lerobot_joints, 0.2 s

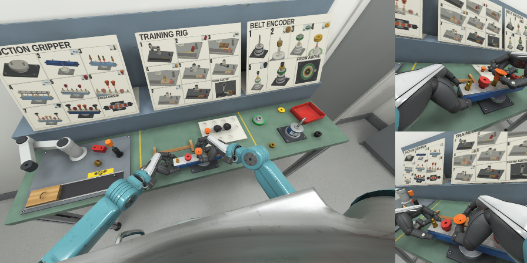R joints -12 14 -10 117 44 -48 21, 371 -83 82, 3 76 -65, 100 -1 4, 4, tips 18 33 106, 18 59 108, 6 45 63. L joints 5 28 -45 106 17 -27 68, 367 4 45, 0 -79 -62, -100 -1 0, 17, tips 15 -25 124, 14 -69 125, 6 -45 63. Torso joints 419. Base. Head -14 54. Camera 105 -18 616, 56 -14 -81, -25 -97 0
{"right_j1.pos": -12.0, "right_j2.pos": 13.5, "right_j3.pos": -10.0, "right_j4.pos": 116.8, "right_j5.pos": 44.5, "right_j6.pos": -48.1, "right_j7.pos": 21.0, "right_grip.pos": 4, "right_thumb_x.pos": 18.4, "right_thumb_y.pos": 32.7, "right_thumb_z.pos": 106.3, "right_index_x.pos": 18.4, "right_index_y.pos": 58.7, "right_index_z.pos": 108.2, "right_middle_x.pos": 6.2, "right_middle_y.pos": 44.5, "right_middle_z.pos": 62.9, "left_j1.pos": 4.8, "left_j2.pos": 27.8, "left_j3.pos": -45.4, "left_j4.pos": 106.5, "left_j5.pos": 17.5, "left_j6.pos": -26.9, "left_j7.pos": 68.4, "left_grip.pos": 17, "left_thumb_x.pos": 14.8, "left_thumb_y.pos": -25.2, "left_thumb_z.pos": 124.0, "left_index_x.pos": 14.4, "left_index_y.pos": -69.2, "left_index_z.pos": 125.2, "left_middle_x.pos": 6.4, "left_middle_y.pos": -44.8, "left_middle_z.pos": 62.7, "t1.pos": 419.4, "forward.pos": 0.0, "left.pos": 0.0, "turn_left.pos": 0.0, "pan.pos": -14.3, "tilt.pos": 54.4}

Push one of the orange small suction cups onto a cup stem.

{"right_j1.pos": -12.0, "right_j2.pos": 13.5, "right_j3.pos": -9.8, "right_j4.pos": 117.6, "right_j5.pos": 44.0, "right_j6.pos": -48.8, "right_j7.pos": 21.7, "right_grip.pos": 0, "right_thumb_x.pos": 17.6, "right_thumb_y.pos": 39.6, "right_thumb_z.pos": 102.5, "right_index_x.pos": 20.2, "right_index_y.pos": 49.2, "right_index_z.pos": 103.0, "right_middle_x.pos": 6.2, "right_middle_y.pos": 44.6, "right_middle_z.pos": 62.9, "left_j1.pos": 4.7, "left_j2.pos": 27.9, "left_j3.pos": -45.4, "left_j4.pos": 106.6, "left_j5.pos": 17.5, "left_j6.pos": -27.0, "left_j7.pos": 68.4, "left_grip.pos": 2, "left_thumb_x.pos": 18.6, "left_thumb_y.pos": -61.2, "left_thumb_z.pos": 109.9, "left_index_x.pos": 21.0, "left_index_y.pos": -33.1, "left_index_z.pos": 109.4, "left_middle_x.pos": 6.4, "left_middle_y.pos": -44.9, "left_middle_z.pos": 62.7, "t1.pos": 419.3, "forward.pos": 0.1, "left.pos": 0.0, "turn_left.pos": 0.0, "pan.pos": -14.4, "tilt.pos": 54.4}
